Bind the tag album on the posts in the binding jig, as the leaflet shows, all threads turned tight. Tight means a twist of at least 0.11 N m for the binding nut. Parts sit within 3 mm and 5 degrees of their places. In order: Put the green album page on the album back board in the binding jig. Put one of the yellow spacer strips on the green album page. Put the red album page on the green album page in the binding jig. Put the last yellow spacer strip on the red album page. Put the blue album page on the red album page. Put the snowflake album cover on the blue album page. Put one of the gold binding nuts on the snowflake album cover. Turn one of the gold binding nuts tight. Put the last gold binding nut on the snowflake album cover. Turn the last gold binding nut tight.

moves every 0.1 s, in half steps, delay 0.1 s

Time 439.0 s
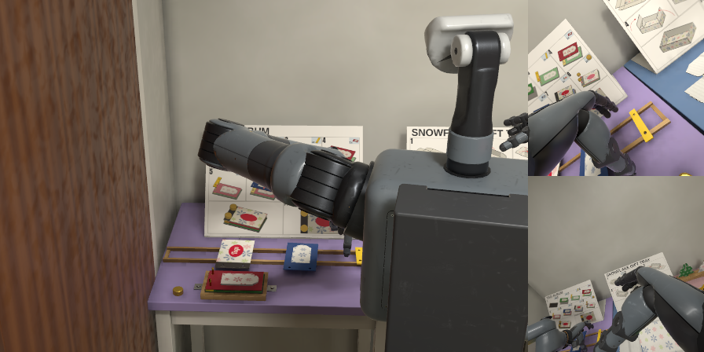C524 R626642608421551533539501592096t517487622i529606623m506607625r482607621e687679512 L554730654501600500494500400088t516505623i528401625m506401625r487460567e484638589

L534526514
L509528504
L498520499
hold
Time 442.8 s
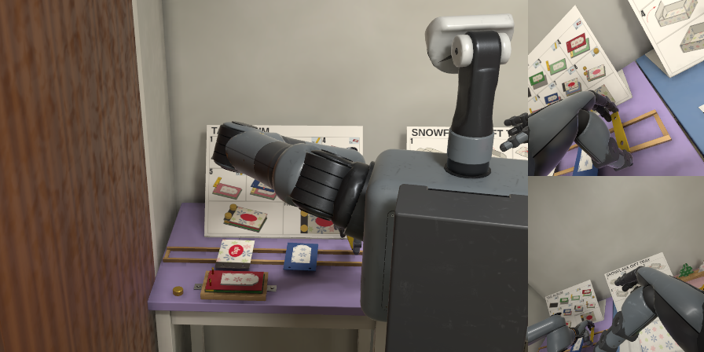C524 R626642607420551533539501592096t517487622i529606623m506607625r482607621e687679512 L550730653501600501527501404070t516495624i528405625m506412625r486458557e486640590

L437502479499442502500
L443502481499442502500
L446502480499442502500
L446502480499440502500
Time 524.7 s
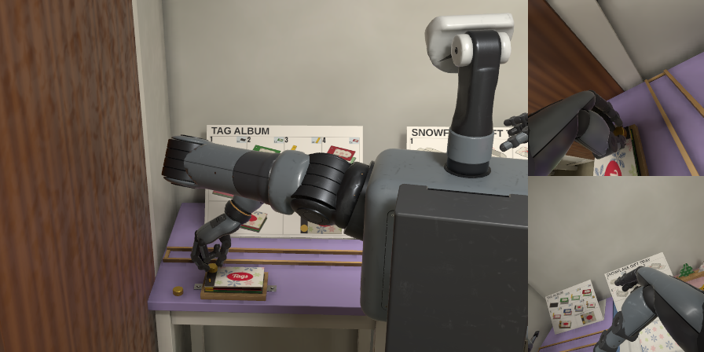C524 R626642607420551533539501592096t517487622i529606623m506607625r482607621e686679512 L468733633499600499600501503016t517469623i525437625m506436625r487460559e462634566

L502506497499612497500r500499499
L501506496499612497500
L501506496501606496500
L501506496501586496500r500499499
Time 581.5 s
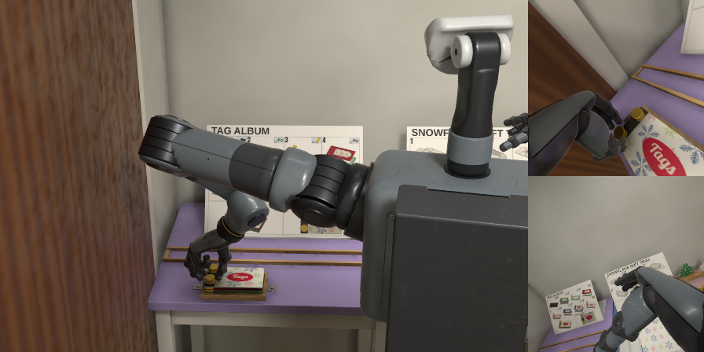C524 R626642607421551533539501592096t517487622i529606623m506607625r482607621e687679512 L468732620500600500600500491025t517473623i525432624m506432624r486458557e460627561

L501500503499390502500r500502507
L499498504500390500500m500499500r500501506
L499500502500390500500t500501501r500500504
L498500499502388501500t500501501
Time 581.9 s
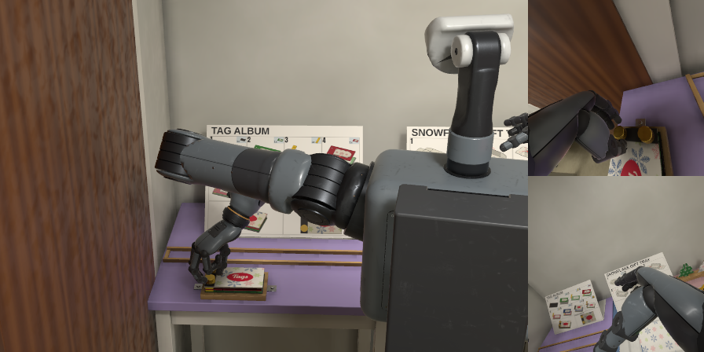C524 R626642607421551533539501592096t517487622i529606623m506607625r482607621e687680512 L468732621499600500574501567029t517475623i526430624m506431624r487460565e465638570

L498502499503390499500r500500501
L497502498503392499500r500500501
L495502497503396499500
L497502498503414499500
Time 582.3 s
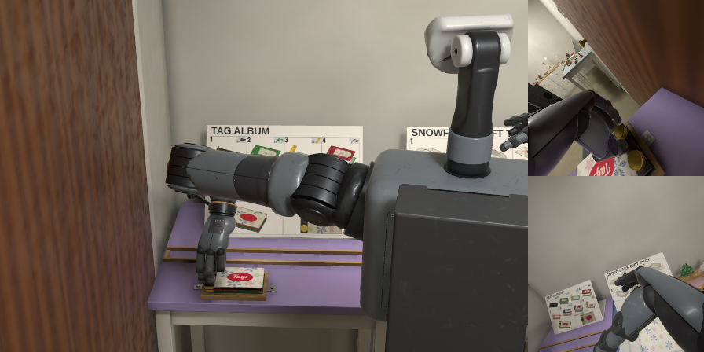C524 R626642607421551533539501592096t517487622i529606623m506607625r482607621e687680512 L467732621498600500501500600030t517476624i526430624m506430624r487460566e466645571

L496502499503440499500
L498500499501468498500
hold
hold
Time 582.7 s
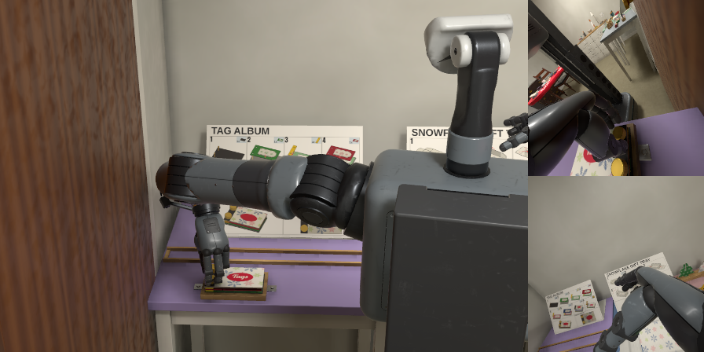C524 R626642607421551533539501592096t517487622i529606623m506607625r482607621e687680512 L467733620498600500463500593030t517476624i526430624m506430624r487460567e466646569

hold
L500502500502504501500t500494500i500505500m500505500
L500502500500508500500t500489500i499510500m500510500
L502500501499518502500t500497499i500501500m500501500
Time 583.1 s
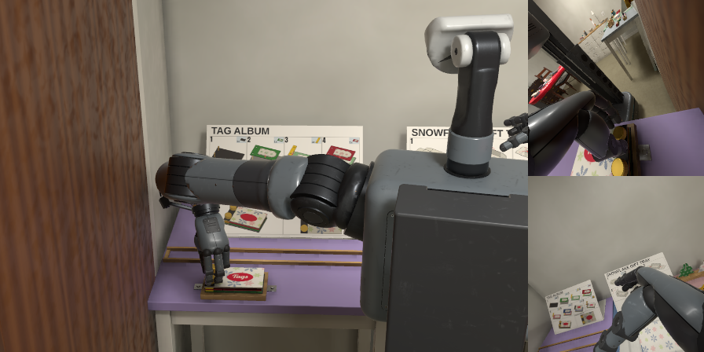C524 R626642607421551533539501592096t517487622i529606623m506607625r482607621e687680512 L467733620498600500465499594025t517474624i525432624m506432624r487460567e466646569

L501500503499530502500t501493498i500502499m500501499r500500498
L502500501500552500500t501490497i500502499m500503498r500500497
L502502501498574499500t501489497i500505498
L503502502497594501500t501491498m500505499r500500497
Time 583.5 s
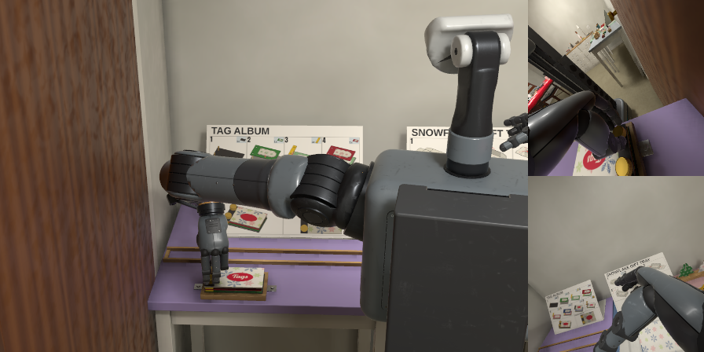C524 R626642608421551533539501592096t517487622i529606623m506607625r482607621e687680512 L467733621498600500494499600018t517469623i525434624m506435624r487460564e467644571

L503500502497604501500i500506499r500500497
L504500501499610502500t500492498
L503502499499612502500r500500497
L503502499497610501500m500505498
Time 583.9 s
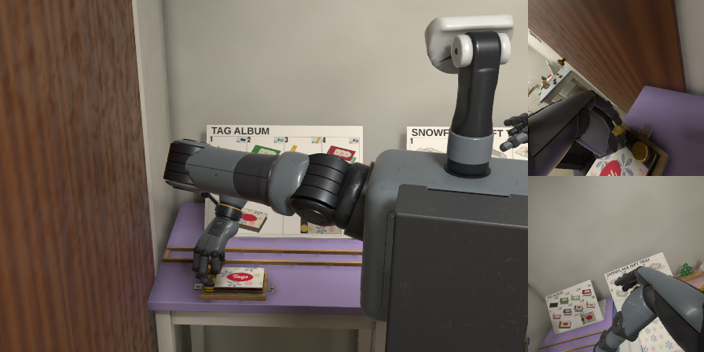C524 R626642607420551533539501592096t517487622i529606623m506607625r482607621e687680512 L467733621498600500566501575017t518468623i525435625m506435624r487460561e464637569

L503502499498610499500
L501502498498612499500r500499497
L501502498500612500500
L499502497500608500500
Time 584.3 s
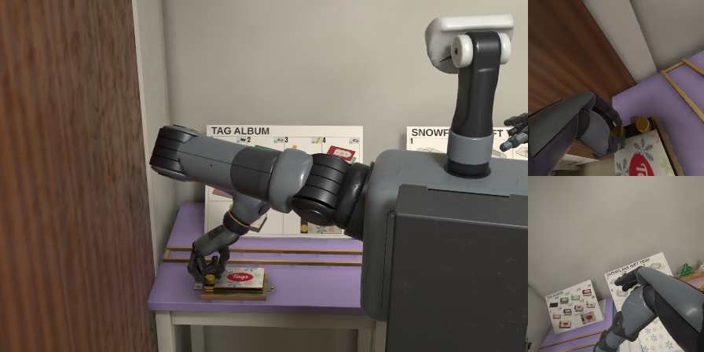C524 R626642607420551533539501592096t517487622i529606623m506607625r482607621e687680512 L468733621500600499600500501017t517469623i525435625m506435624r487459558e459627561

L499502497500608500500
L499502497498610499500r500499499
L498502496499604497500
L498502496501586498500
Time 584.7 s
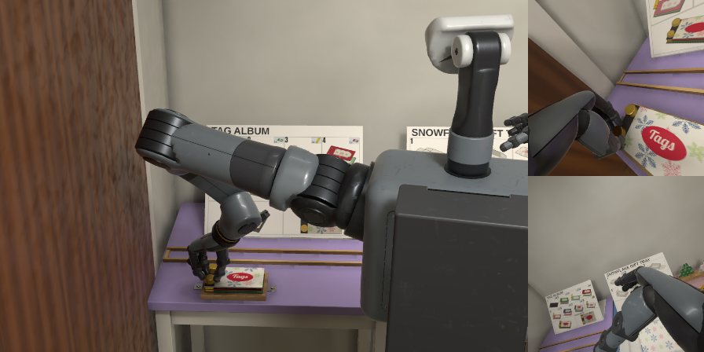C524 R626642607420551533539501592096t517487622i529606623m506607625r482607621e687680512 L468733620500600498569499427017t517469623i525436624m506435624r487458557e457616551

L497502498501560498500
L498502499501532498500
hold
hold
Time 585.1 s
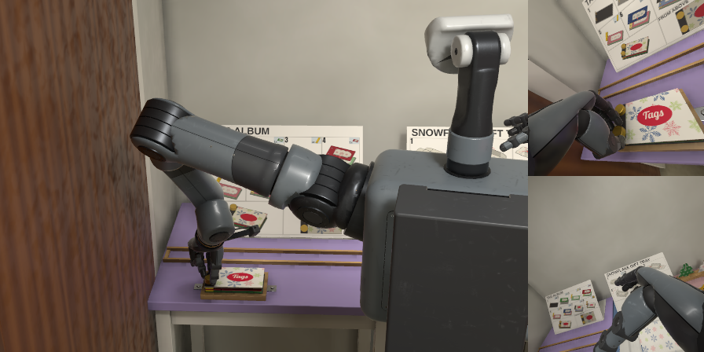C524 R626642607420551533539501592096t517487622i529606623m506607625r482607621e687680512 L468733620500600499536499407017t517469623i525436625m506435624r486458556e457614548

L499500502500484500500t500494499i500503499m500504499
L499498502500466500500t500498500i500501500m500501500
L499498502500442500500t500501500i500499500m500499500
L501498503500420500500i500499500m500499500
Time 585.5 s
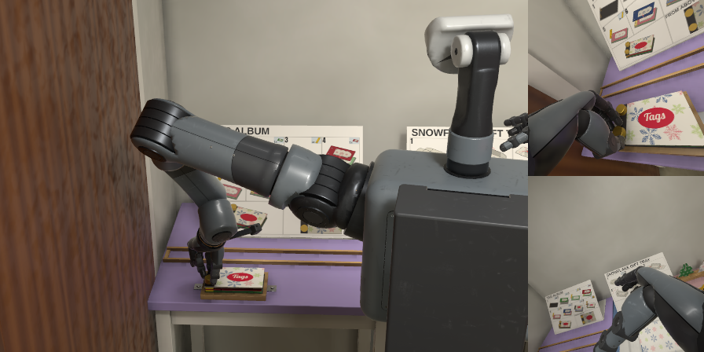C524 R626642607421551533539501592096t517487622i529606623m506607625r482607621e687680512 L468733620501600499552499414019t517470623i525435625m506435624r486458556e457615550

L499498504499404502500t500502500i500498500m500498500
L499498504499394502500t501502500i500497500m500497500
L502498504499390502500t501503500i500497500e514548553
L502498504500390500500m500499500
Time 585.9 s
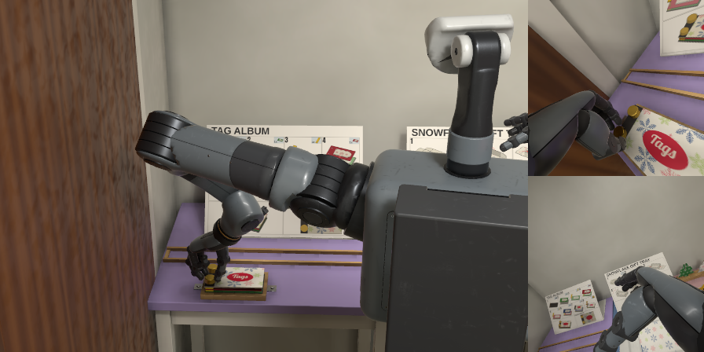C524 R626642607421551533539501592096t517487622i529606623m506607625r482607621e687680512 L468733620500600500596500470024t517472623i525432625m506432624r486458556e459625559

L501496506502388501500t500503500i500498500r500501504
L499498502499388502500m500499500r500501505
L499500502500390500500t500502500r500501505
L497502501500390500500r500501506
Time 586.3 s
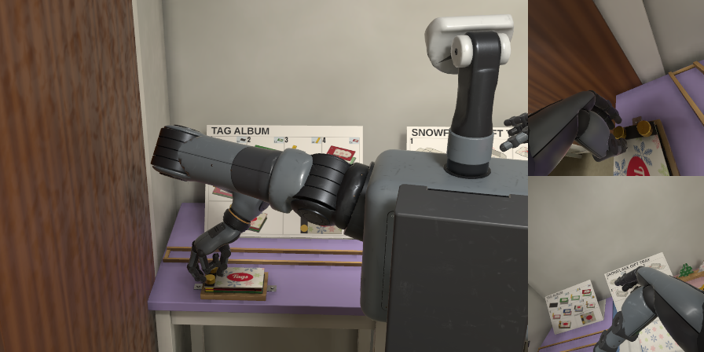C524 R626642607421551533539501592096t517487622i529606623m506607625r482607621e687680512 L468732621499600500586501551028t517475623i526430625m506431624r487459560e463635568

L497500501500390500500t500501500r500501505
L498500499503392499500r500501504
L497502498503392499500r500500502
L497502498503396499500
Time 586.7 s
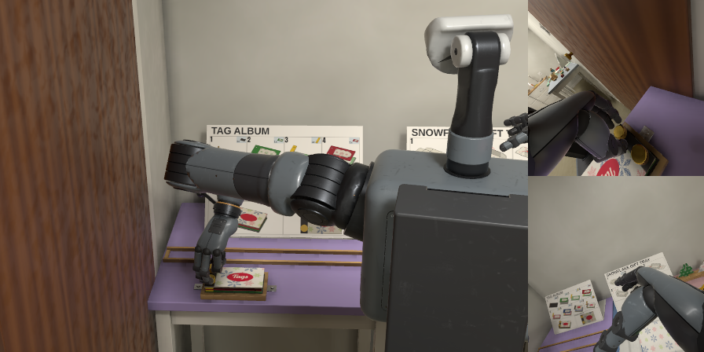C524 R626642608421551533539501592096t517487622i529606623m506607625r482607621e687680512 L467732621498600500521500598030t517476623i526430625m506430624r487460566e467644571

L497502498503414499500r500500501
L497502498503440499500
L498500499500468500500
L500500500500490500500
